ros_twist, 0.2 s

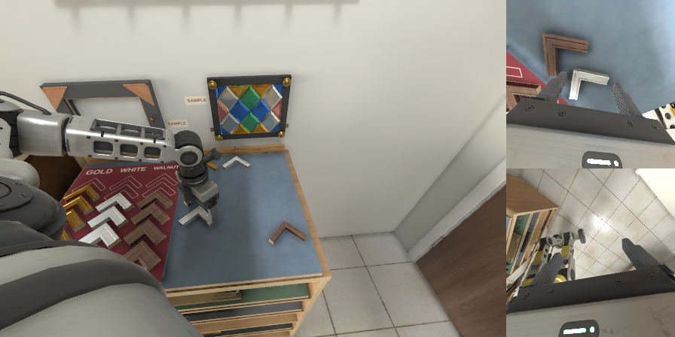R 273 -374 360, 0 0 -100, 0 -100 0, 110. L 326 369 57, 0 0 -100, -15 -99 0, 84. Base. Head 35 43. Camera 108 48 545, 60 42 -68, 57 -82 0

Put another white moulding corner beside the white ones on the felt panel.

right_twist: {linear: {x: 0.000, y: 0.000, z: 0.000}, angular: {x: 0.00, y: 0.00, z: 0.00}}
right_gripper: {position: 0.110}
left_twist: {linear: {x: 0.001, y: -0.001, z: -0.040}, angular: {x: 0.00, y: 0.00, z: 0.00}}
left_gripper: {position: 0.084}
cmd_vel: {linear: {x: 0.000, y: 0.000}, angular: {z: 0.00}}
head: {pan: 0.00, tilt: 0.00}
